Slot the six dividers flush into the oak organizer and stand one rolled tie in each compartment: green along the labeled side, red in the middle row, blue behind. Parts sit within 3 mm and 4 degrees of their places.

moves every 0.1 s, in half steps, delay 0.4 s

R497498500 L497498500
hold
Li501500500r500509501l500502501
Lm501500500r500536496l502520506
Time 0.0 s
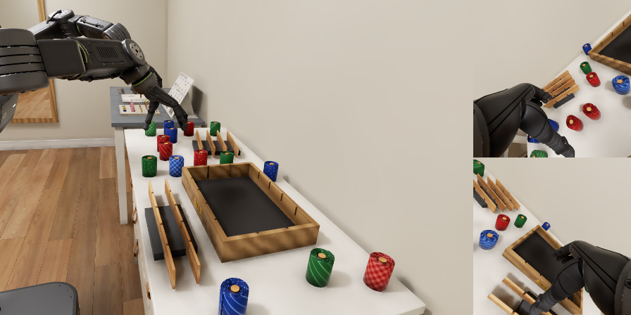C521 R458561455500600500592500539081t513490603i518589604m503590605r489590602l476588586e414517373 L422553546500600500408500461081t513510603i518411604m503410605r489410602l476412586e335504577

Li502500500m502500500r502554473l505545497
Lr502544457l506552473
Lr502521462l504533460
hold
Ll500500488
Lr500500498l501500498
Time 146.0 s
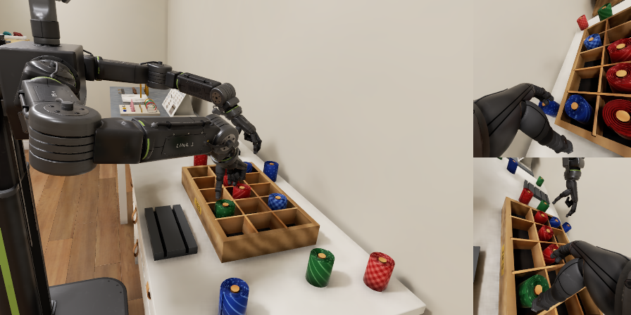C521 R503592433500600500540499592075t512496605i520583606m506583605r491534555l482534549e440540360 L516591510500600500404500528074t513504605i520417605m505417605r491466554l482467550e431542554

R467498612 L458498648500464503500e437494569
R467498615 L459500649500466500500e438498563
R467500615 L461502648500466500500e442500555
R468498613 L461500648500466500500e447498549
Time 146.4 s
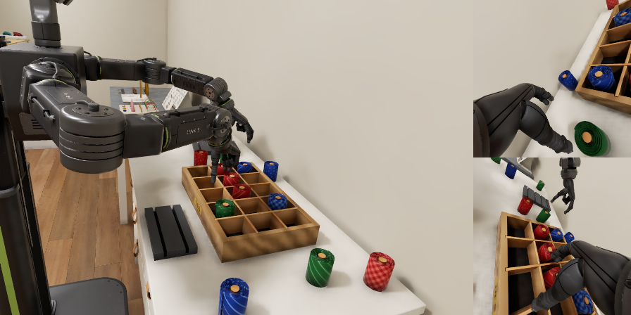C521 R498590450500600500540500592075t512496605i520583606m506583605r491534556l482533550e447541366 L511590533500600500400500509074t513504605i520417605m505417605r491466555l482467550e422540570

R468498613 L461498648501464502500
R468498613 L459498647501464502500
R467498612 L459498647500464500500
R467498612 L459498647500464500500
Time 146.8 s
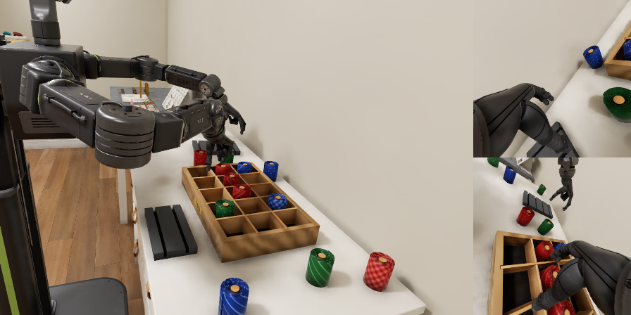C521 R493590471500600500540500592075t512496605i520583606m506583605r491534556l482533550e459543379 L504590560500600500401500487074t513504605i520417605m505417605r491466555l482467550e409539583

R467498612 L459500647502464499500e465496523
R468498613502502499500 L461498645503464500500
R470498612 L461498645503464500500
R469498611e524502612 L461498645500464500500
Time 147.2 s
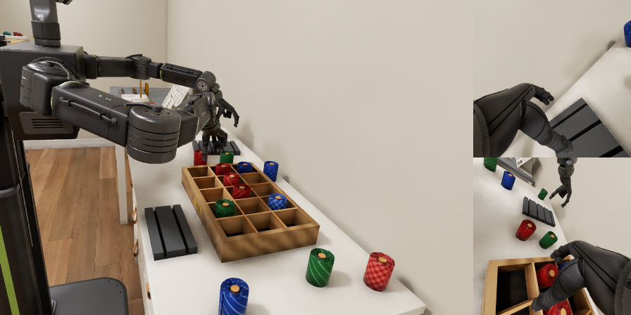C521 R489590487500600500540500592075t512496605i520583606m506583605r491534556l482533550e466545389 L498590581500600499405500470074t513504605i520417605m505417605r491466555l482467550e403539588

R469502611 L461498645500466500500
R468508606 L461502642500466500500
R472524592 L463514636503466500500
R478540572 L467530617503468500500
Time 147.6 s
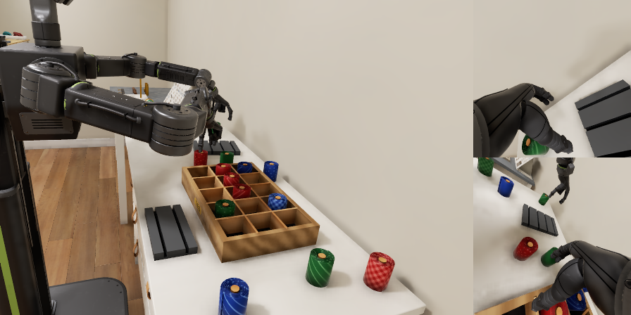C521 R484590505500600500541500591075t512496605i520583606m506583605r491534556l482533550e472548406 L492590604500600500413500451074t513504605i520417605m505417605r491466555l482467550e397538591

R487550541 L476548579503474500500
R494548518 L486554540503482500500
R497532503 L494540512
hold
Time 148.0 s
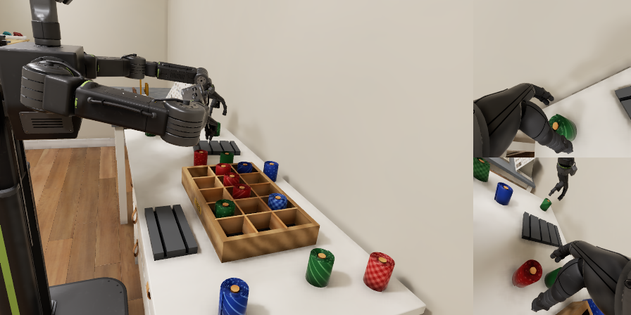C521 R479593523500600500541500591075t512496605i520583606m506583605r491534556l482533550e474550426 L486592630500600499425499434074t513504605i520417605m505417605r491466555l482467550e396540591

R497506497500500500500 L497506497
hold
hold
hold
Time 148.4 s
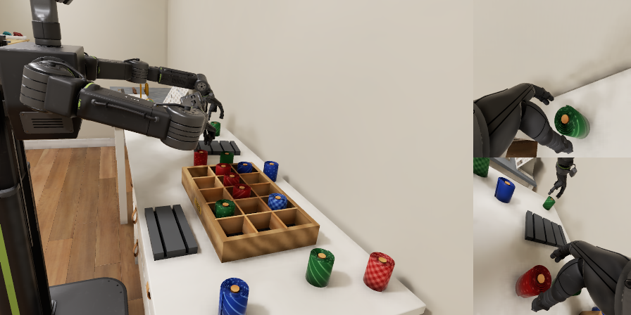C521 R478599526500600500541500591075t512496605i520583606m506583605r491534556l482533550e473553429 L484599635499600500430499429074t513504605i520417605m505417605r491466555l482467550e399543590

L499498496
R499498496
R502498493
hold
R501498494
hold
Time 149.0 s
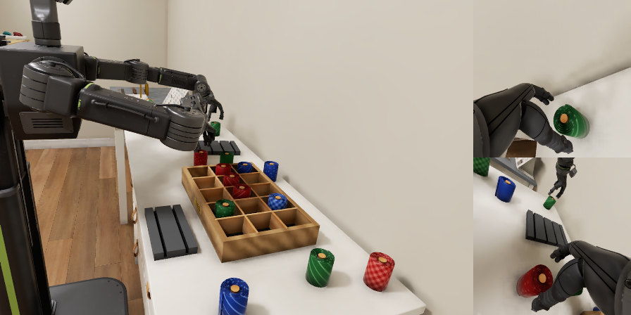C521 R478599526500600500541500591075t512496605i520583606m506583605r491534556l482533550e473553429 L484600636500600500430500428074t513504605i520417605m505417605r491466555l482467550e399544590

hold
R499520496t500501500i500499500m500498500 L498518494t500498500i500503500m500502500
R499538496t500504500i500496500m500495500 L500536490t500495500i500505500m500505500
R499544496 L500540490i500505500m500505500
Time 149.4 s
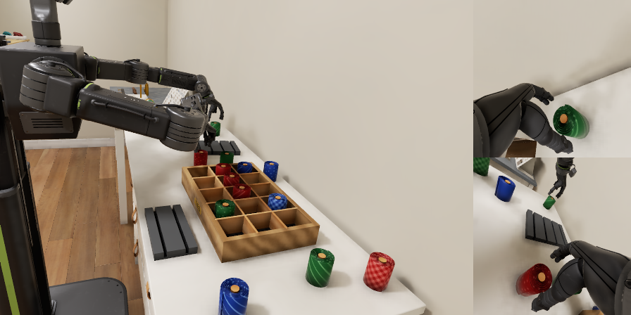C521 R478599525500600500541500591075t512496605i520583606m506583605r491534556l482533550e473553428 L484600635500600500430500428074t513504605i520417605m505417605r491466555l482467550e399544589

R497532497t500504500i500497500m500495500 L499532493t500496500i500504500m500505500
Rt500504500i500497500 Lt500496500m500502500
R497506497t500501500i500499500m499500500 Lt500487500i500507500m500506499r500500499l500500499
Rt500506500i500498500m500497499r500500499 Lt500496500i500502500m500502500r500499500l501500500
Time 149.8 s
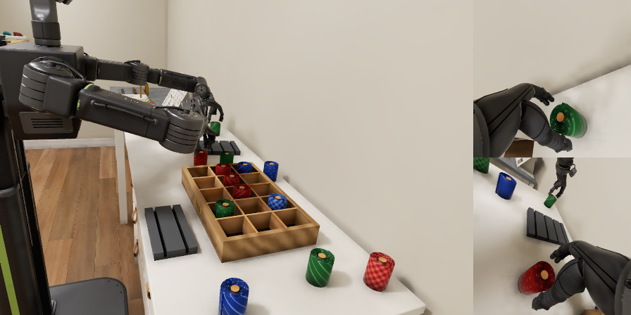C521 R478603525500600500541500591069t512498605i520580606m506580605r491534556l482533550e473555428 L485603635500600500430500428068t513501605i520421605m505420605r491466555l482467550e399545589

Rt500501500i500500499m500499500r501500500 Lt500502500i500499500m500501500r500500501
Rt500505500i500498500m500497500 Lm500498501r500500501l500500501
Rt501515499i500492500m500492499r500500498l501501498 Lm500499500
Rt500499500i500499500m500501500r499500500l501500500
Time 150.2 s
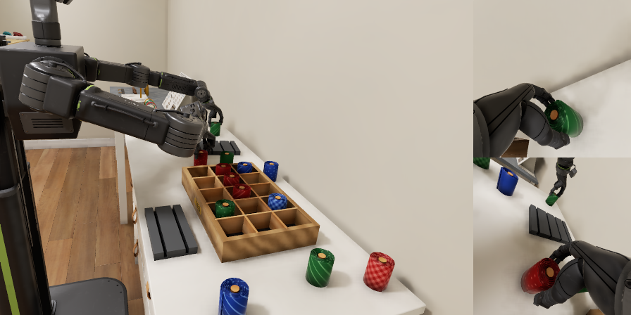C521 R478606525500600500541500591062t512502605i520577606m505576605r491534556l482533550e472557428 L485606635500600500430500428052t513491605i520427605m505426605r491466555l482467549e400547588

hold
Rt500491500r500500501 L499496493
Rt500496499 L498496491
L498496491
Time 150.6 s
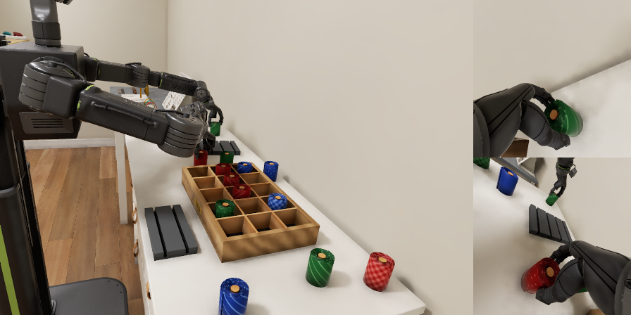C521 R478606525500600500541500591049t513510605i520573606m505572605r492534554l482533549e472557428 L485606635500600500430500428060t513497605i520424605m505425605r492466556l482467550e400547588

hold
hold
hold
Rt500505500i500497500m500498500 Lt500499500i500502500m500502500
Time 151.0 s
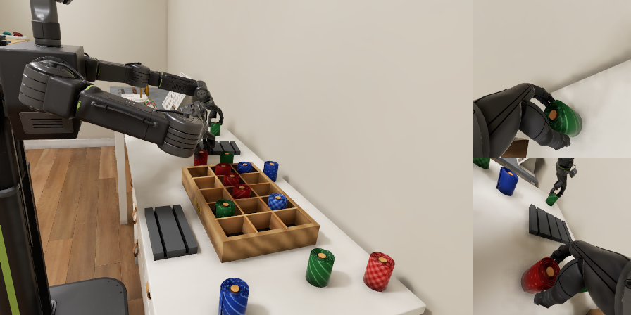C521 R478606525500600500541500591060t513503604i520575605m506576605r492533555l482533550e472557428 L485606634500600500430500428060t513497605i520424605m505425605r492466556l482467550e400547589

Rt500507500i500495500m500495500 Lt500496500i500505500m500505500
Ri500495500
Rt500506500i500495500m500495500 Lt500496500i500505500m500505500
Rt500506500i500499500m500495500 Lt500496500i500505500m500505500
Rt500501500m500495500 Li500505500m500505500
Rt500504500i500498500m500499500 Li500501500m500501500
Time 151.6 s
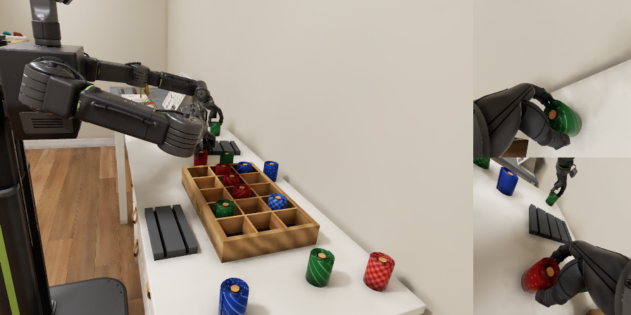C521 R478606525500600500541500591053t513507604i520572605m505573605r492533555l482533550e472557428 L485606634500600500430500428055t513495605i520427605m505427605r492466556l482467550e400547589

Rt501514499i500492500m500494499r500501498l500500499 Lt500486499i500505500m500505499r500500498l501500498
Rt502525496i499487499m500490497r500500497l500500498 Lt501475496i499510499m500510498
Rt502528494i499486499m499487497 Lt502472495i499513498m500513497r500500497
Rt502528494i499485498m499486497r500500498l501500498 L497494497t502472494i499515497m500515496l501500498
R499486498i499484498r500500498l501501498 L497474497i499516497m500516496r500500498
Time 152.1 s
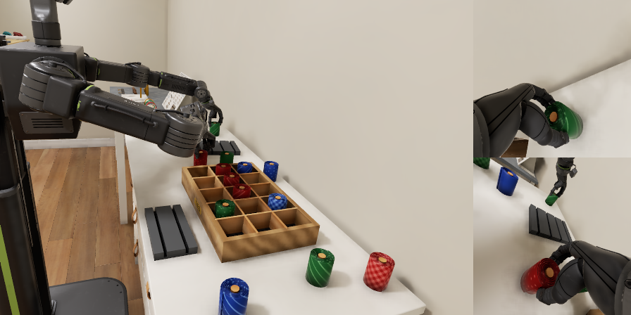C521 R478606525500600500541500591048t513510604i520571605m505569605r492534555l482533550e472557428 L485606634500600500430500428049t513492605i520431605m505431605r492466555l482467550e400547589

R499470498r500500498 L497446497i498515498r500500498l500500498e497472505
R499448498t502528493m500487497r500500498l500500498e508470501 L498410494500504500500t503471494r500500498l500500498e492456509
R497432497e510460500 L497384487500510500500e484446513
R499418493i498485498r500500498l500500498 L497384456500516500500m499514497r500500498l500500498
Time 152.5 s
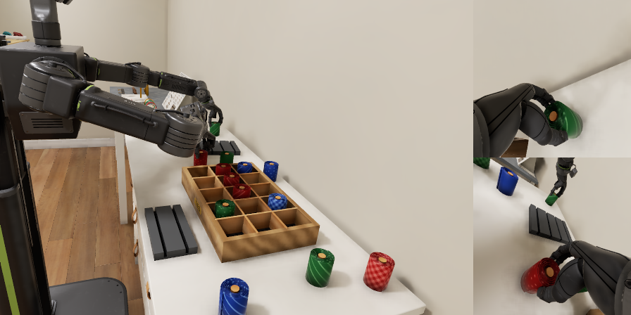C521 R478606525500600500541500591046t513511604i520570605m505568605r492534552l482533548e472557428 L485606634499600500430500428046t513491605i520432605m505432605r492466553l483467548e400547589

R503410487 L498404419500522500500
R510414471 L499436382500528500500
R521424452r500501498l500501499 L500466361500530500500r500499498l500499499
R531448431 L501486349498530501500
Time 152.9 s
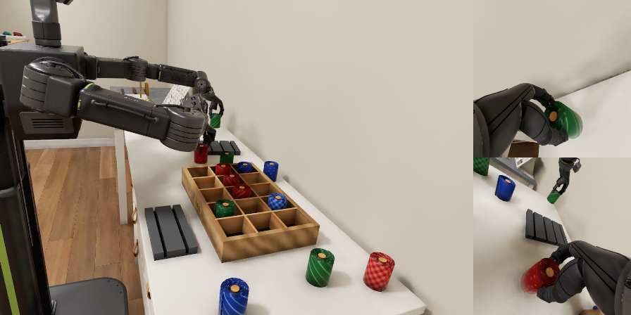C521 R478598525500600500541500591045t512511604i520570605m505568605r492534550l482533545e473553428 L485593633500600500428500430046t513491605i520432605m506432605r492467551l482467546e397541591

R537468418 L500494345498530501500e491494502
R541486410 L502498344498530501500e503492497
R541492408r499501499l500501499 L501498342497530500500e507492497
R542498406 L500500345497530500500r500499499l500499499
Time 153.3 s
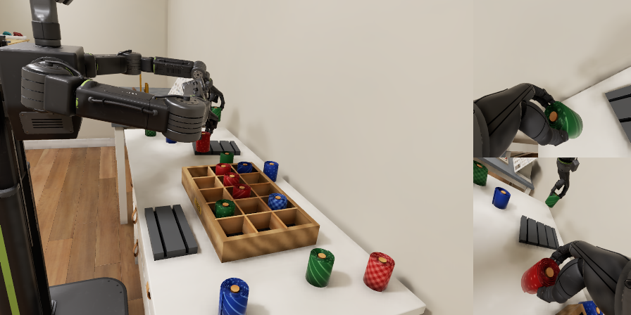C521 R481585521500600500541500591045t512511604i520570605m505568605r492534548l482534544e474546424 L485583616500600501419501442046t513491605i520432605m505432605r492466548l482466544e391536594

R542498406 L500498345497530500500
R542500406 L502500344498530501500
R542498406 L502500344498530501500
R542498406e473492429 L502500344498530501500e551498474
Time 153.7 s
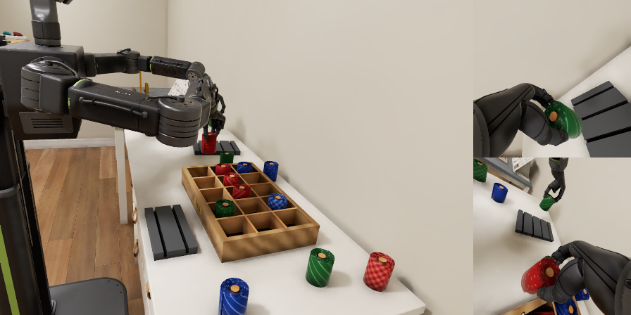C521 R487583507500600500541500591045t512511604i520570605m505568605r492535547l482535543e473545412 L486582592500600501410500455046t513491605i520432605m504432605r492466548l482466544e390535594

R541498408e471492433 L500498345498530501500e556494467
R541498408e471492439 L500498345500530500500e556494465
R541498408500498500500e470494442 L499498346500530500500t501471493r499499500e564496461
R542498409 L500498348499530498500e564502455
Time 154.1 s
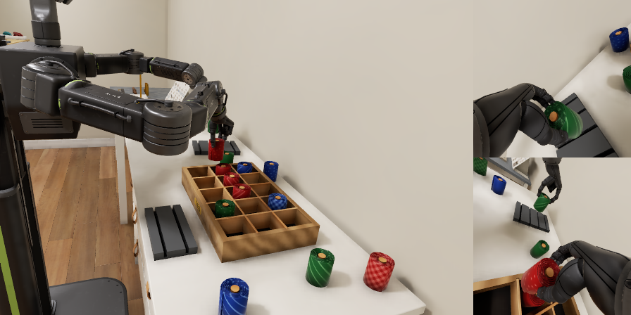C521 R495583490500600500541500591045t512511604i520570605m505568605r491535547l482535543e469544396 L487583564500600501404500473046t513491605i520432605m504432605r492465547l482465543e396535592

R542498409 L500498348497530500500e570502446
R542498409 L500498348497530500500e572502439
R542498409 L500500348498530501500e571502435
R542498409 L501498349500530500500e570498428
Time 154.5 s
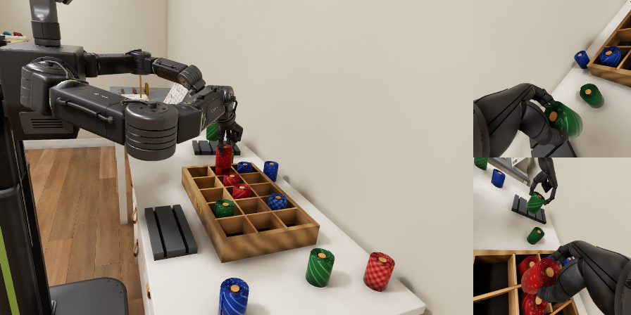C521 R502583475500600501540499592045t512511604i520570605m505568605r491535547l482535543e464543385 L487582539500600501401500489046t513491605i520432605m504432605r491464547l482465543e406534586

R539498409 L500500351500530500500
R539500409 L500498351499530498500
R541498410 L499498349499530498500
R541498410 L499498349499530498500
